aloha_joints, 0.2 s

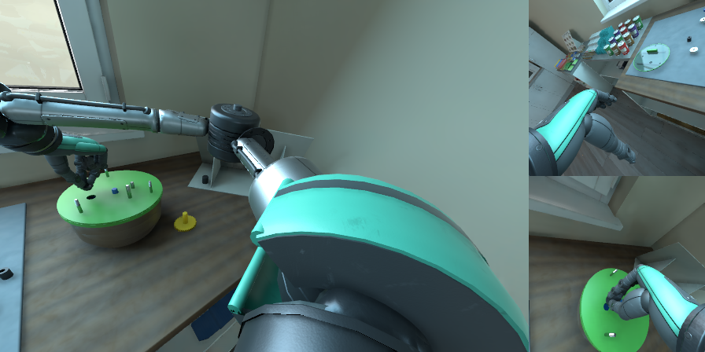R joints 105 46 -89 94 56 -109 112, 588 -291 161, 4 -3 -100, 31 -95 4, 0, tips 15 36 124, 24 50 126, 6 53 125, -10 43 57, -22 41 52. L joints 13 53 37 135 48 -115 37, 389 429 212, 0 0 -100, -86 -51 0, 96, tips 15 12 123, 21 -106 124, 4 -106 125, -13 -107 122, -28 -104 102. Torso joints 185. Base. Head -69 28. Camera 122 -85 471, 22 -82 -53, -91 -36 19
[0.222, 0.917, 0.645, 2.354, 0.835, -2.014, 0.640, 1.00, 0.015, 0.012, 0.123, 0.021, -0.106, 0.124, 0.004, -0.106, 0.125, -0.013, -0.107, 0.122, -0.028, -0.104, 0.102, 1.835, 0.810, -1.561, 1.637, 0.974, -1.908, 1.960, 0.00, 0.015, 0.036, 0.124, 0.024, 0.050, 0.126, 0.006, 0.053, 0.125, -0.010, 0.043, 0.057, -0.022, 0.041, 0.052, 0.185, 0.000, 0.000, 0.000, -1.204, 0.492]

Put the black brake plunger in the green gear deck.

[0.222, 0.917, 0.645, 2.353, 0.835, -2.014, 0.640, 1.00, 0.015, 0.012, 0.123, 0.021, -0.106, 0.124, 0.004, -0.106, 0.125, -0.013, -0.107, 0.122, -0.028, -0.104, 0.102, 1.831, 0.804, -1.561, 1.631, 0.980, -1.914, 1.956, 0.00, 0.016, 0.043, 0.122, 0.023, 0.048, 0.125, 0.006, 0.049, 0.123, -0.010, 0.042, 0.058, -0.021, 0.041, 0.053, 0.185, 0.000, 0.000, 0.000, -1.202, 0.492]
